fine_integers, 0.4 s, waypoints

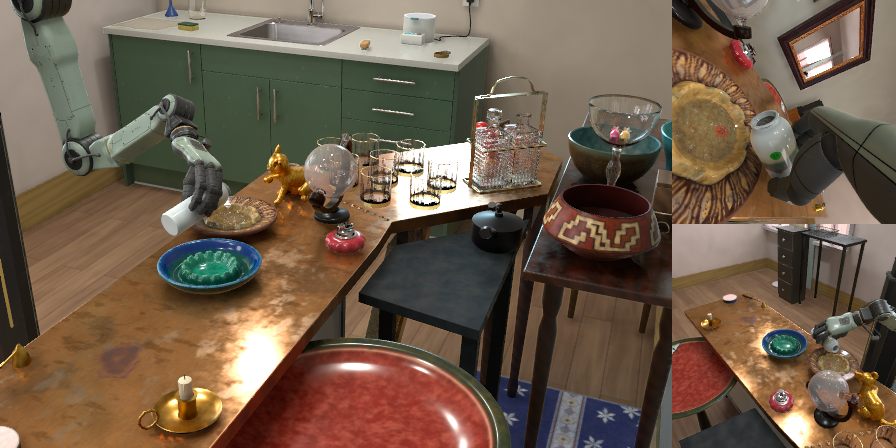R 333 -477 85, -33 -41 -85, 43 -87 26, 49, tips 19 23 149, 28 89 150, 6 92 149, -16 87 146. Camera 4 -2088 806, 35 83 -43, 92 -38 1
33264,-47681,8453,26686,5260,-5963,4908,1898,2274,14863,2771,8944,15015,570,9239,14932,-1580,8682,14593

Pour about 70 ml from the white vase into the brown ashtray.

33389,-47516,9577,27479,5214,-4124,3441,1915,5990,13768,2682,6578,14473,524,8263,14700,-1518,7934,14449
